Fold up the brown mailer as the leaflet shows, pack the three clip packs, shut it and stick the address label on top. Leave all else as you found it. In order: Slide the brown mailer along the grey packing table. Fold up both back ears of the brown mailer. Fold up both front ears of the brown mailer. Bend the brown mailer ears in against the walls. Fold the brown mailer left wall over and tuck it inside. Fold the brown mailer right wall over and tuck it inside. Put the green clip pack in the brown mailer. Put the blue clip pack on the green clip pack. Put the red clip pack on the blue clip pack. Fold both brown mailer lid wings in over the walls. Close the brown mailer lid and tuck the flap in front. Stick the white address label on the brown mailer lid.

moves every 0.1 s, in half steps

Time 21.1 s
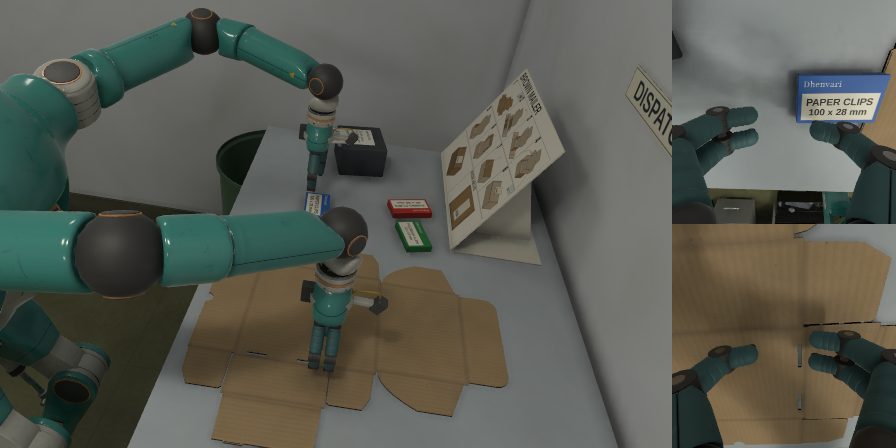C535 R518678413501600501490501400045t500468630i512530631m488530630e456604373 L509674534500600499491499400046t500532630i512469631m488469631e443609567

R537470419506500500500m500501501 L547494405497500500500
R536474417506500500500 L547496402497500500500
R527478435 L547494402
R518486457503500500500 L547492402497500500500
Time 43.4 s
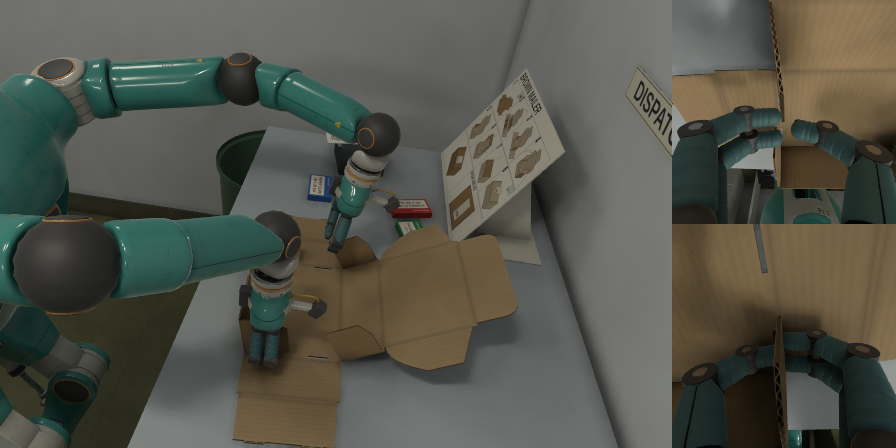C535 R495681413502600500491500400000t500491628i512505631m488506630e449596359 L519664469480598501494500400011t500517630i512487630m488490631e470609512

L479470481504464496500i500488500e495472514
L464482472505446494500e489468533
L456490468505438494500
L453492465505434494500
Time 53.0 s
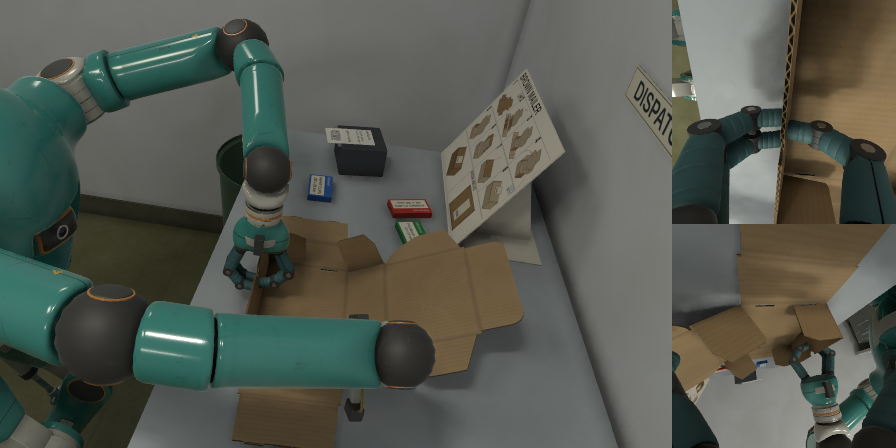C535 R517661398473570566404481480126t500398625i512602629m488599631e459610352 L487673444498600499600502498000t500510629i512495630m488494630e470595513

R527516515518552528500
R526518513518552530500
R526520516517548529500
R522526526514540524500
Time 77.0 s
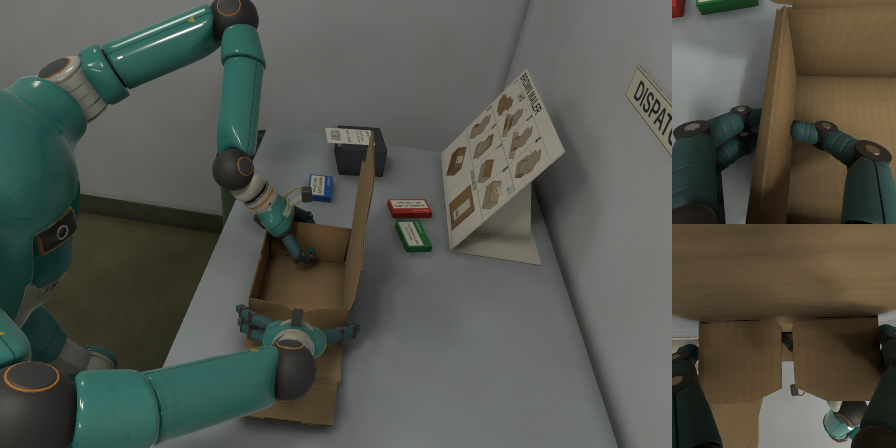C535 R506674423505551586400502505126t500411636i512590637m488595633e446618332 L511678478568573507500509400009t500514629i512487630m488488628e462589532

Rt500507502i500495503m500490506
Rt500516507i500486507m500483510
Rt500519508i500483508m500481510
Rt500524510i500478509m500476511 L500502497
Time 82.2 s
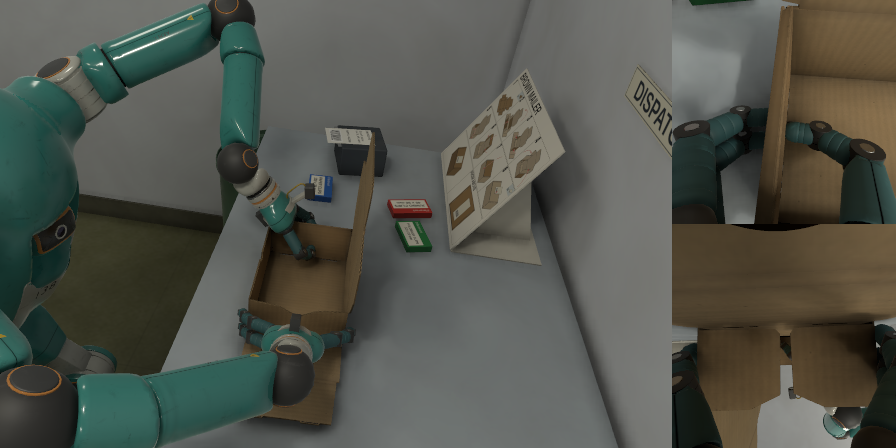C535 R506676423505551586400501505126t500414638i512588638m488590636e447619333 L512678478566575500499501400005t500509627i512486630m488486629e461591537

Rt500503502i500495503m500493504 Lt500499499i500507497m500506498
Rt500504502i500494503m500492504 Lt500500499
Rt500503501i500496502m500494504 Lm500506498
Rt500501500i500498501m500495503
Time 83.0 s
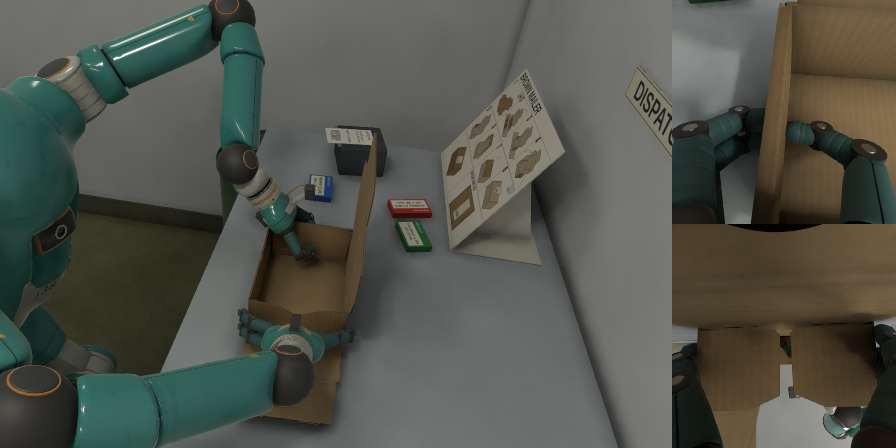C535 R506676423505551586400501505126t500413638i512587638m488590636e447619333 L512678478566575500499501400007t500509626i512486630m488485630e461591537

Rt500501500i500498501m500496503
Rt500499499m500497502 Li500506498m500505499
Li500502500m500502500
Rm500495503 Lt500501500i500499500m500499500
Rt500503502i500496502m500493504 Lt500503500i500498500m500498500
Rt500504502 Lt500504500i500498499m500498499
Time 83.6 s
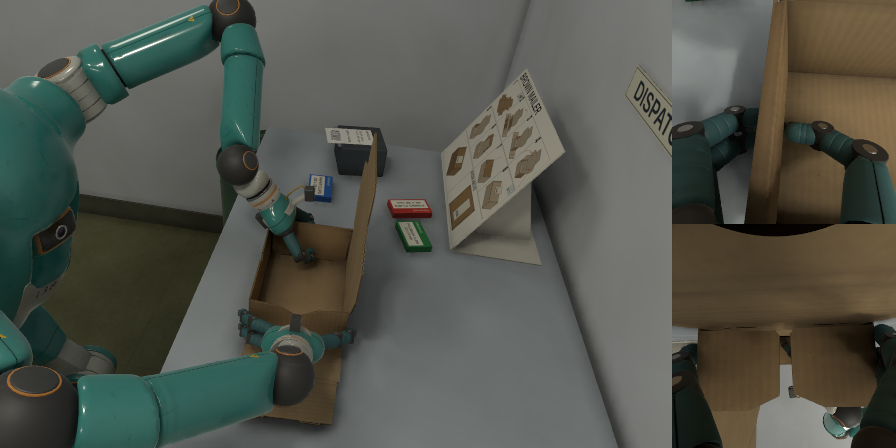C535 R506676423505551586400501505126t500413637i512587638m488590636e447619333 L512679477566575499498500400012t500511626i512481631m488481631e461591537

Ri500495502m500493504 Lt500505500i500498499m500498499
Rt500503502i500496502 Lt500508502i500497499m500496499
Lt500508503i500498499
Rt500503502 L502514507t500507503m500497500
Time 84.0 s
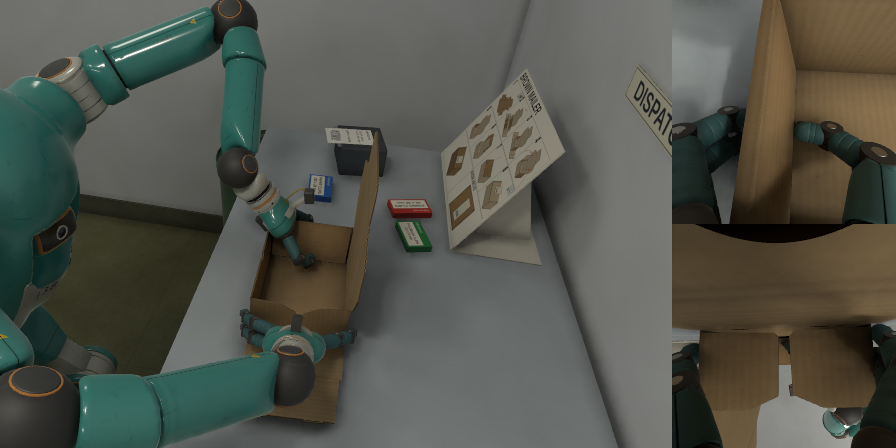C535 R506676423505551586400501505126t500413638i512586638m488589637e447619333 L512680477566575498497500400025t500519628i512477631m488477630e462592537

Lm500499500
Rt500502501i500499501m500496502 Lm500501501
Rt500501501m500497502 Lm500503501
Rt500499500i500500501 L503516508
Ri500500501m500498501 Li500501500m500502500
Ri500501500m500498501 L502518507
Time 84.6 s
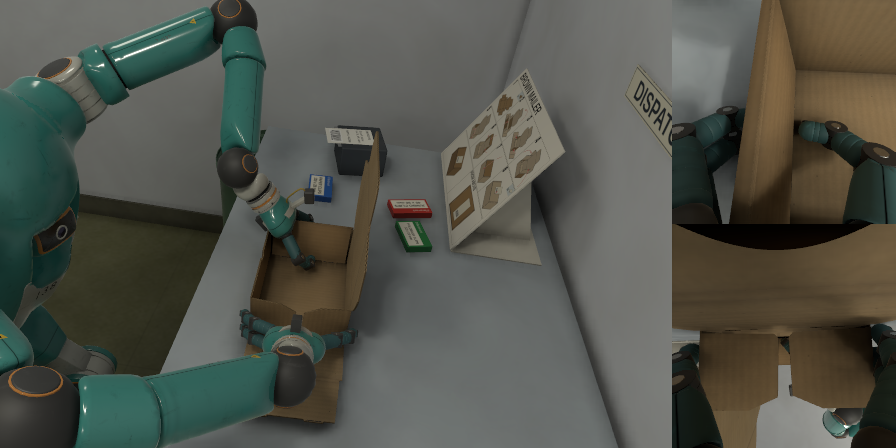C535 R506676423505551586400502505126t500412637i512587639m488589637e447619333 L512680477566575498497500400028t500522629i512477630m488478631e462592537

Rt500500499 Li500502500
Ri500500499m500499501 Lm500502499
hold
Ri500501499m500499501
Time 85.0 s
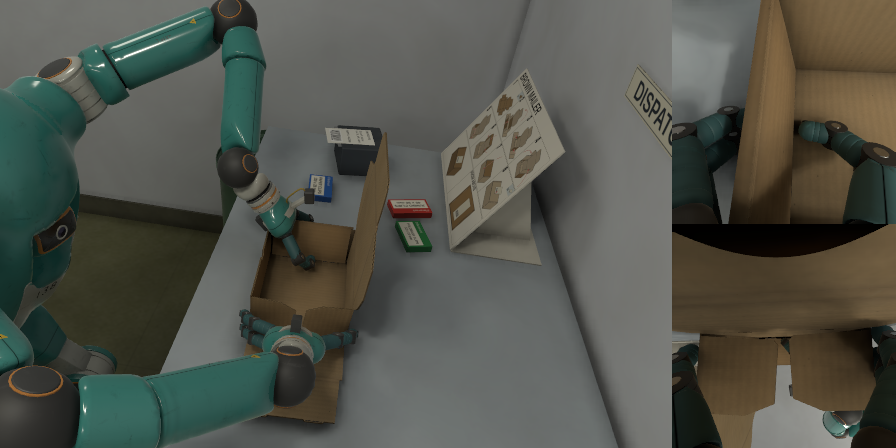C535 R506677423505551586400502505126t500411636i512587638m488590637e447619333 L512680477566575498497500400027t500522629i512477631m488478631e462592537

Rt500503502i500499500m500498501 Lm500502499
Rt500505503i500496502m500494503
Rt500506504i500495503m500492504 L502516507
Rm500493504 L502512507i500502499e500506508
Ri500497502m500494503 L502506507m500502499
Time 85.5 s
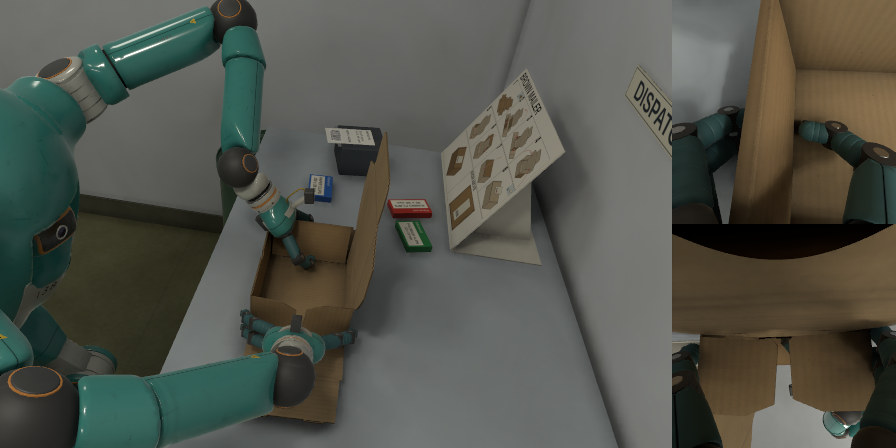C535 R506677423505551586400502505126t500412637i512585639m488588638e447619333 L512680477566575498497500400027t500522629i512478631m488478631e462592537

Rt500503502i500498501m500496503 L503500506
Rt500501501i500499500m500497502 L503496506m500503499
Rt500501500i500501499m500498501 L502496510
Rt500500499m500498501 L500500511
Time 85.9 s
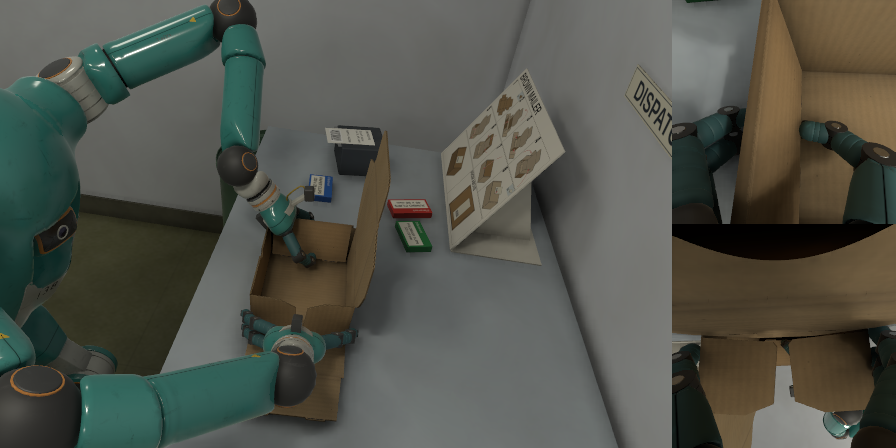C535 R506677424505551586400502505126t500412637i512585639m488588638e447619333 L512679478567574498497500400027t500522629i512478631m488478631e461591538

Rt500499499 L500508508
Rt500499500m500499501 L500518503i500503499
Rt500502502i500499501m500497502 L500524500
Rt500499500i500502499m500501500 L499526501i500503500
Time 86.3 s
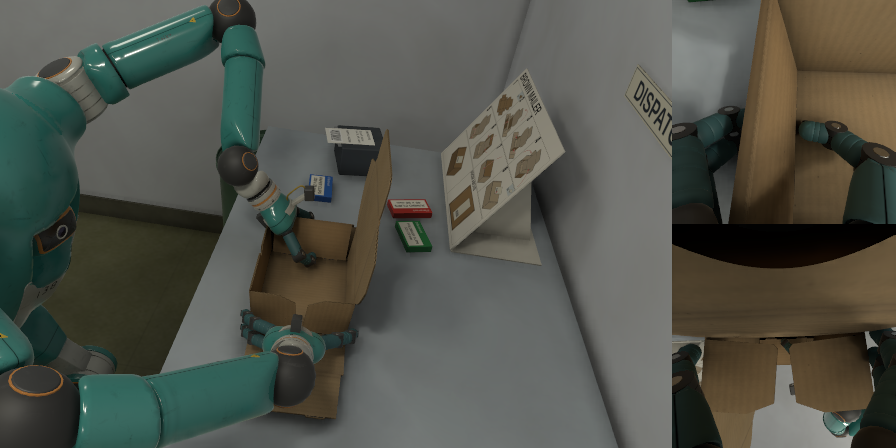C535 R506677423505551586400502505126t500412637i512586639m488588638e447619333 L512680479567574498497500400027t500522629i512478630m488479630e461592539

Rm500501499 L500524503
hold
hold
hold
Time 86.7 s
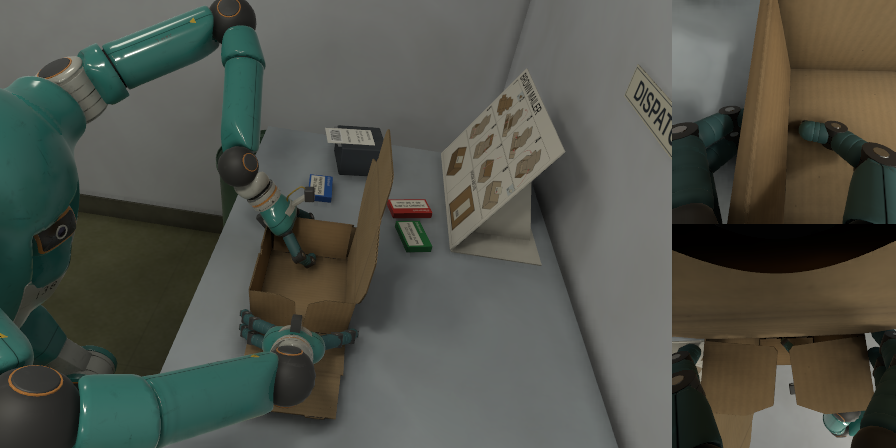C535 R506677423505551586400502505126t500411637i512588638m488589637e447619333 L512681479567574498497500400026t500522629i512478631m488479630e461592539

Lm500502501
L503502500500500500500
Li500502499
Rm500499501 L503502500m500501501
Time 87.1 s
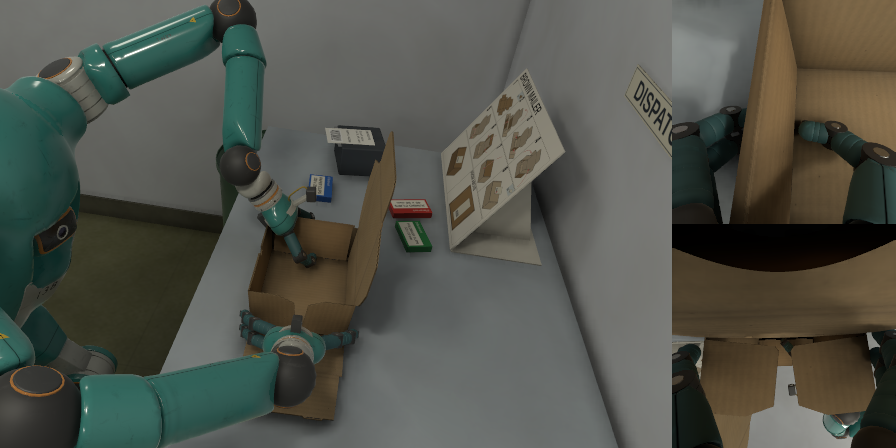C535 R506677423505551586400501505126t500411637i512588638m488589637e447619333 L513681479566575499497501400025t500522629i512479631m488480630e461592538

Li500501499
hold
Rm500498501 L500504500i500500499
L497512500496502496500
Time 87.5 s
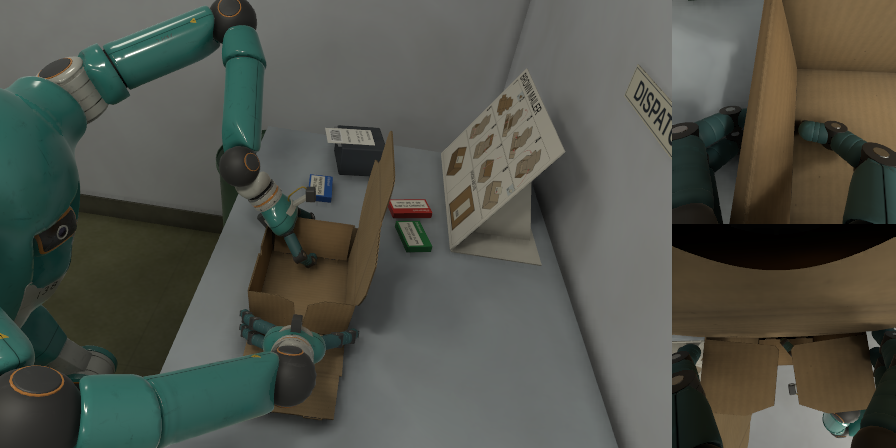C535 R506677423505551586400502505126t500410637i512588638m488589637e447619333 L513680479566575498497500400025t500522629i512479630m488480630e461592538

L496522502493504493500m500500501
R501502501m500498501 L496524502
Li500501500m500500501
hold
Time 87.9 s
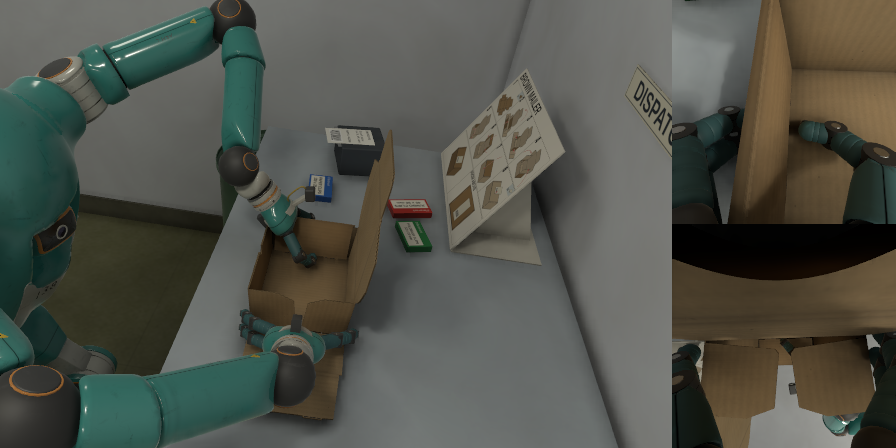C535 R506677423505551586400502505126t500410637i512588638m488589637e447619333 L513681479567574496496499400026t500522629i512478630m488479630e461593540

L494524503
Rm500498501
Li500501500
Lm500500502
R503502503
hold
Lm500500503
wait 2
Rm500498502 L494526503
L494528503i500502500m500500503
L494530503
L494532503
Lm500500504
Rm500497501 L494530503
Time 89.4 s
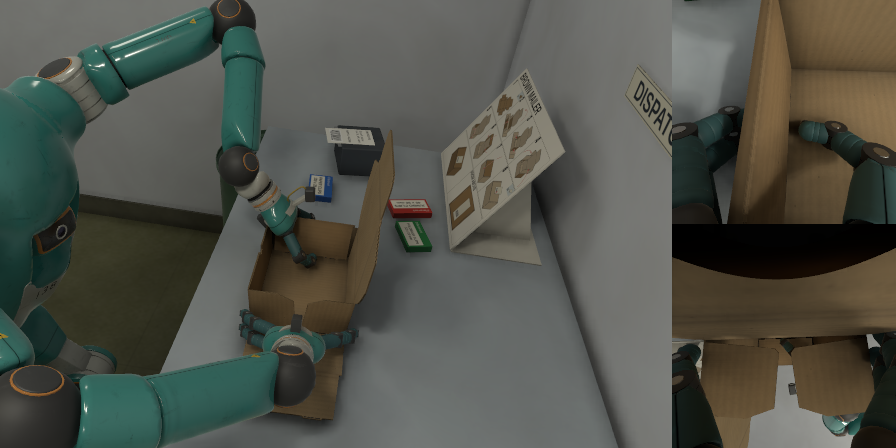C535 R506677424505551586400502505126t500410637i512588637m488589638e447620333 L513681479567574496496499400026t500522629i512478631m488479630e461593540

L494524503
Rm500497501 L494518503
L494508503
R503500500 L496500502
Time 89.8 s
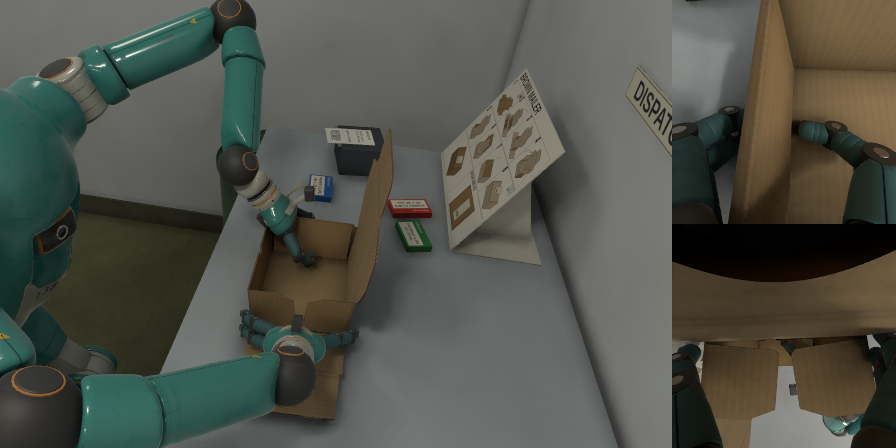C535 R506677424505551586400501505126t500410637i512588637m488589637e447620333 L512680479567574497496499400026t500522629i512478631m488479631e461593540

L496500502m500499503
hold
hold
Rm500496502 Lm500500501
Rt500496497i500504497m500500499 L499502501497502500500i500502499
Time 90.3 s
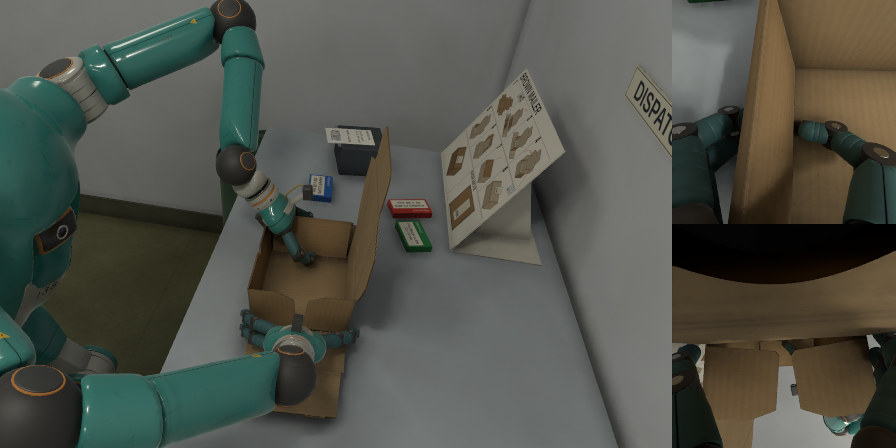C535 R507677424505551586400502505126t500410637i512588637m488589637e447619333 L512680479568573496496498400027t500522629i512478631m488479632e461593540

Rt500488489i500514491m500512492 L499502501499502510500m500499500e494488500
Rm500514491 L501502501499502521500m500500499
R500498500m500514491 L500500500498502531500e490484505
R500494500m500507495 L500500500500502535500i500502499e495494506
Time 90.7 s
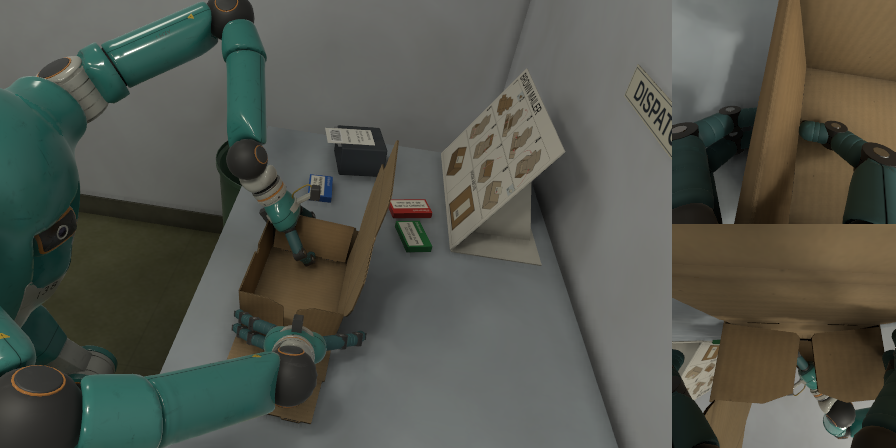C535 R507677424505551586400502505126t500400627i512601630m488601629e447619333 L512680480557582497497498400027t500522629i512479630m488478632e459590540

R499490501t500498499m500502499 L501498499500502535500i500500499
R500488500m500498501 L501500499500502533500i500499500m500502499
R500490500 L503502497499502521500
R500492500 Lm500503498
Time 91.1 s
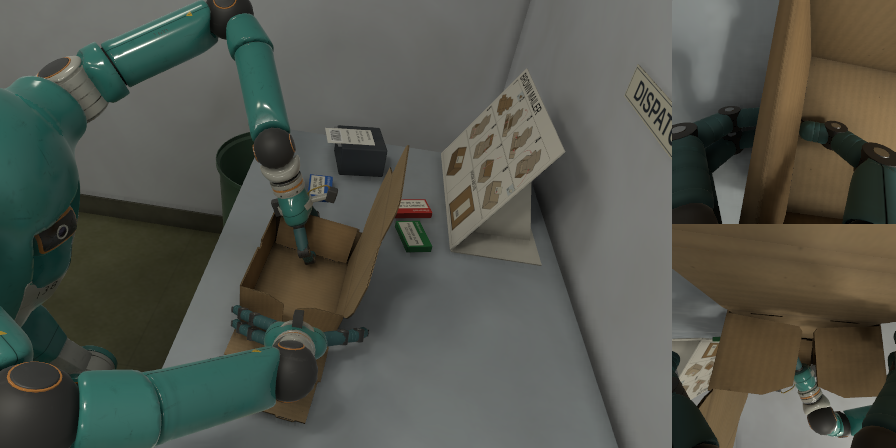C535 R507674424505551586400501505126t500398626i512601629m488601629e446618333 L511680479538592496496498400027t500522629i512478630m488477632e459589539

L499500499m500504498
Lt500500501
Li500501501m500504498
Li500501500m500504497
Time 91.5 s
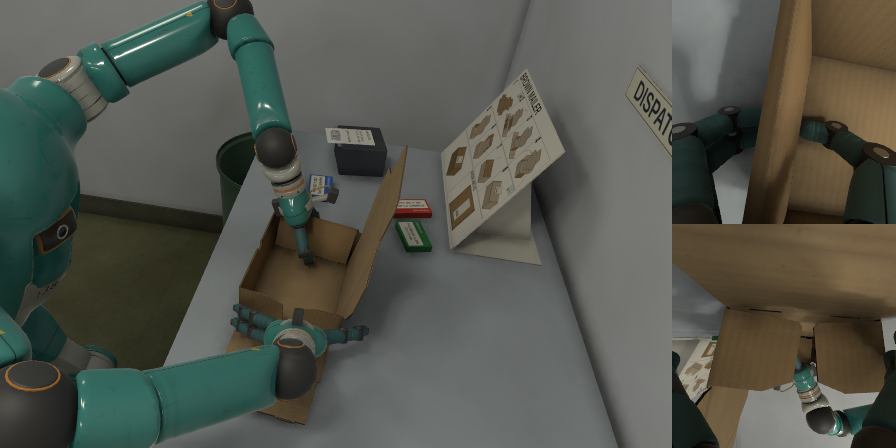C535 R507674424505551586400502505126t500398626i512601629m488600630e446618333 L511680479538592496496498400028t500522630i512478630m488478632e460589539

Lm500504497
Lm500504498
Lm500504498
Lt500499499
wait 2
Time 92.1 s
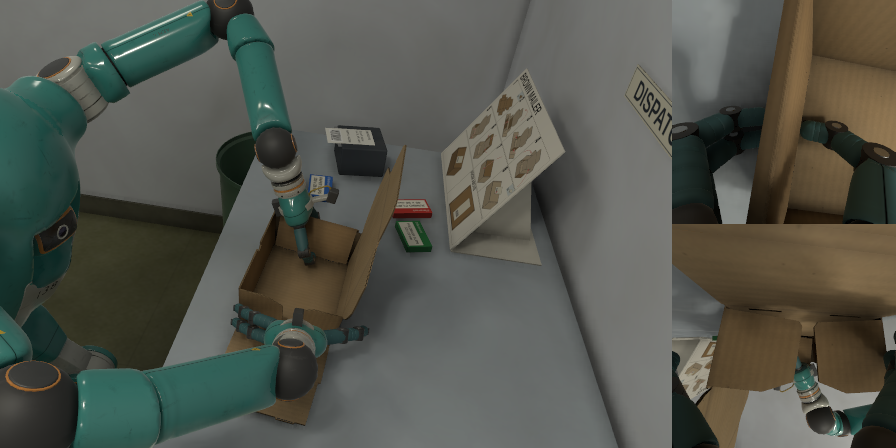C535 R507674424505551586400502505126t500398626i512601629m488600630e446618333 L511680479538592496496498400027t500523630i512479630m488479630e460589539

R483502498500510500500 L500500500500504500500
R469504498500522500500 L500500500500508500500
R467502500500522500500 L500500500500510500500m500504499
R475502504500518500500 L501502499501510499500
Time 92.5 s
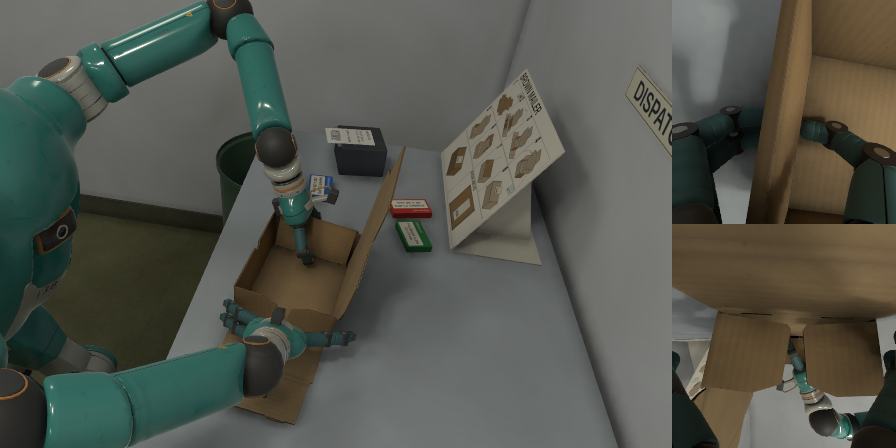C535 R501674424517551584402502518126t500398626i512601629m488600630e441615328 L511680479538592495490498401027t500522630i512479630m488479630e459590540

R489500517 L501502499501510499500
R501500528 L499502499500510500500
R505500530499500501500 L500500500500506500500t500499499
R505500524m500503498 L500500500500504500500
